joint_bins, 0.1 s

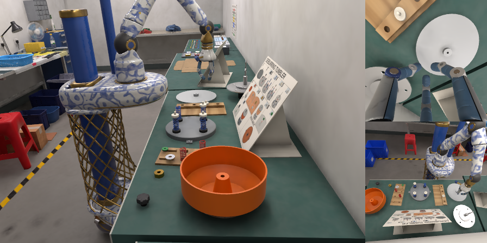R joints -38 29 -17 116 14 37 -103, 433 167 128, 0 0 -100, -41 91 0, 24, tips 0 -20 147, 17 10 147, -17 10 147. Torso joints 580. Base. Camera 427 -1273 506, -9 91 -40, 100 7 -6

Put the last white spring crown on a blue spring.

139 127 130 135 129 121 117 42 128 128 128 128 128 128 128 128 128 128 128 128 128
